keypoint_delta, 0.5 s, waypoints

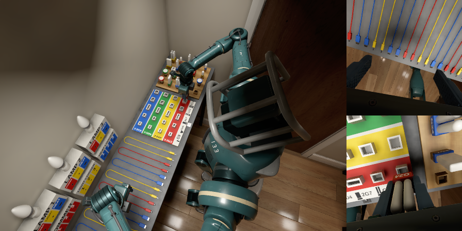R 34 956 663, 1 100 0, 37 0 93, 31. L -215 812 68, 0 100 0, 27 0 96, 110. Base. Camera 1045, -3 87 48, 100 4 0

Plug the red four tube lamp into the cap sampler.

R498508498509500528487500470 L500500500 B500500500
